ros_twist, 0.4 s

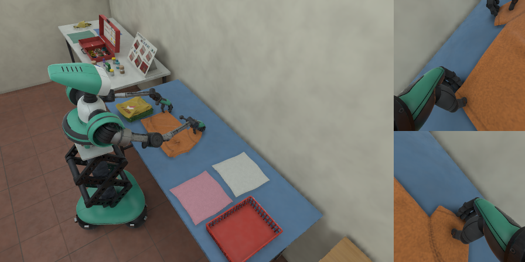R 711 -146 17, 6 2 -100, 92 38 6, 33, tips 15 23 124, 21 71 126, 4 71 125, -12 71 122, -28 73 109. L 620 174 16, 2 0 -100, -95 30 -1, 30, tips 15 -24 124, 21 -70 126, 4 -70 126, -13 -70 122, -28 -72 109. Base. Camera -155 -1251 1395, 44 56 -70, 83 -56 7

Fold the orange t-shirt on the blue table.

right_twist: {linear: {x: -0.001, y: 0.000, z: -0.010}, angular: {x: 0.00, y: 0.00, z: 0.00}}
right_gripper: {position: 0.034}
right_thumb: {thumb_x: 0.000, thumb_y: 0.000, thumb_z: 0.000}
right_index: {index_x: 0.000, index_y: 0.000, index_z: 0.000}
right_middle: {middle_x: 0.000, middle_y: 0.000, middle_z: 0.000}
right_ring: {ring_x: 0.000, ring_y: 0.000, ring_z: 0.000}
right_little: {little_x: 0.000, little_y: 0.000, little_z: 0.000}
left_twist: {linear: {x: 0.000, y: 0.001, z: -0.002}, angular: {x: 0.01, y: 0.01, z: 0.00}}
left_gripper: {position: 0.030}
left_thumb: {thumb_x: 0.000, thumb_y: 0.000, thumb_z: 0.000}
left_index: {index_x: 0.000, index_y: 0.000, index_z: 0.000}
left_middle: {middle_x: 0.000, middle_y: 0.000, middle_z: 0.000}
left_ring: {ring_x: 0.000, ring_y: 0.000, ring_z: 0.000}
left_little: {little_x: 0.000, little_y: 0.000, little_z: 0.000}
cmd_vel: {linear: {x: 0.000, y: 0.000}, angular: {z: 0.000}}
